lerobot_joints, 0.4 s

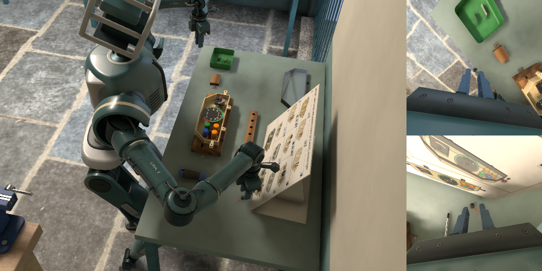R joints 76 55 -84 105 -99 87 -149, 447 -258 44, 0 0 -100, 32 -95 0, 25. L joints 120 107 -106 126 -88 106 -133, 269 448 152, 0 -1 -100, 45 -89 1, 17. Torso joints 382. Base. Camera 283 -1110 1256, 1 68 -74, 100 2 3
{"right_j1.pos": 76.1, "right_j2.pos": 55.4, "right_j3.pos": -84.1, "right_j4.pos": 104.9, "right_j5.pos": -99.0, "right_j6.pos": 86.5, "right_j7.pos": -149.5, "right_grip.pos": 23, "left_j1.pos": 120.4, "left_j2.pos": 106.7, "left_j3.pos": -105.6, "left_j4.pos": 125.7, "left_j5.pos": -88.4, "left_j6.pos": 105.7, "left_j7.pos": -132.6, "left_grip.pos": 15, "t1.pos": 382.0, "forward.pos": 0.0, "left.pos": 0.0, "turn_left.pos": 0.0}

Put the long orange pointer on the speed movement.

{"right_j1.pos": 74.8, "right_j2.pos": 55.5, "right_j3.pos": -84.7, "right_j4.pos": 105.7, "right_j5.pos": -100.2, "right_j6.pos": 85.2, "right_j7.pos": -149.4, "right_grip.pos": 18, "left_j1.pos": 120.2, "left_j2.pos": 106.6, "left_j3.pos": -105.6, "left_j4.pos": 125.7, "left_j5.pos": -88.5, "left_j6.pos": 105.7, "left_j7.pos": -132.5, "left_grip.pos": 15, "t1.pos": 382.0, "forward.pos": 0.0, "left.pos": 0.0, "turn_left.pos": 0.0}
